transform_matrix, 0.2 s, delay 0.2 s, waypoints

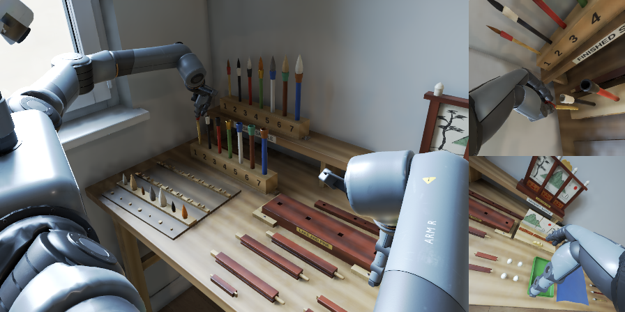R 539 -280 262, 0 0 -100, 100 0 0, 96, tips 17 -13 122, 29 106 123, 6 107 125, -18 107 121. L 608 622 182, -20 27 -94, -80 -60 0, 4, tips 17 -36 123, 24 -56 124, 6 -56 124, -14 -43 57. Base. Camera 113 -542 711, 41 77 -49, 87 -49 -5
right matrix: 0.000 1.000 -0.001 0.539 1.000 0.000 0.001 -0.280 0.001 -0.001 -1.000 0.262; gripper: 0.096; thumb: 0.017 -0.013 0.122; index: 0.029 0.106 0.123; middle: 0.006 0.107 0.125; ring: -0.018 0.107 0.121
left matrix: 0.562 -0.803 -0.197 0.608 -0.756 -0.596 0.271 0.622 -0.335 -0.003 -0.942 0.182; gripper: 0.004; thumb: 0.017 -0.036 0.123; index: 0.024 -0.056 0.124; middle: 0.006 -0.056 0.124; ring: -0.014 -0.043 0.057
base: 0.000 0.000 0.000

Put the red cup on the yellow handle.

right matrix: 0.000 1.000 0.000 0.538 1.000 0.000 0.001 -0.279 0.001 0.000 -1.000 0.262
left matrix: 0.604 -0.797 -0.017 0.603 -0.796 -0.604 0.035 0.626 -0.038 -0.008 -0.999 0.181; gripper: 0.000; thumb: 0.019 -0.049 0.118; index: 0.024 -0.049 0.122; middle: 0.006 -0.050 0.122; ring: -0.013 -0.042 0.057
